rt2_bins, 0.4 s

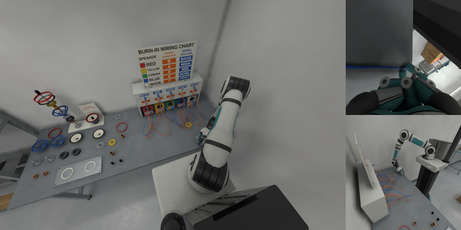R 310 -191 6, -34 54 -77, -20 76 62, 32, tips 0 45 54, -14 7 63, 10 6 142, -11 11 143, 14 1 67. Base. Camera 12 161 919, 57 -20 -80, -33 -94 0

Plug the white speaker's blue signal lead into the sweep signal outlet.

0 128 128 131 128 128 128 231 128 128 128 128 128 128 128 128 128 128 128 128 128 128 128 128 128 128
